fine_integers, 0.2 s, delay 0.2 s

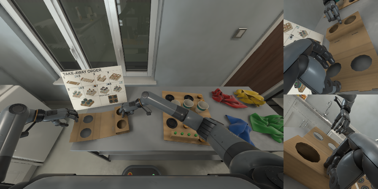R 458 129 53, -11 48 -87, -19 85 49, 0, tips 23 44 81, 24 50 125, 6 44 75, -13 40 67. L 382 433 107, 5 -11 -99, -55 83 -12, 40, tips 17 -19 123, 26 -75 124, 6 -75 124, -15 -75 121. Base. Head 0 49. Camera 125 -2 654, 66 0 -75, 0 -100 0
45772,12867,5254,3312,-29668,-7757,0,2337,4366,8080,2371,4980,12459,560,4413,7539,-1308,3999,6701,38171,43280,10689,-8937,29919,-1914,3973,1703,-1856,12326,2608,-7480,12439,560,-7477,12435,-1512,-7528,12109,0,0,0,8,8493

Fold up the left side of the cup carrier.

45748,12928,3965,3314,-29728,-7549,0,2425,4329,8048,2361,5266,12522,560,4356,7592,-1306,3999,6690,38125,44548,9615,-4839,30578,-4144,4004,1635,-1824,12303,2583,-7504,12417,560,-7492,12414,-1538,-7513,12108,0,1,1,-6,8497
